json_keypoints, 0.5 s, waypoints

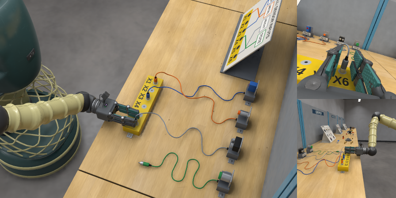R 776 -139 74, 100 3 2, 3 -100 0, 31. Camera 1155 -894 1373, -22 54 -81, 92 39 0
{"arm": {"points": [656.1, -142.2, 71.2, 775.4, -113.5, 74.2, 776.7, -164.7, 74.0]}}

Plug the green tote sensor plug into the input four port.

{"arm": {"points": [625.6, -147.1, 100.3, 744.1, -117.4, 89.1, 745.9, -168.5, 89.2]}}
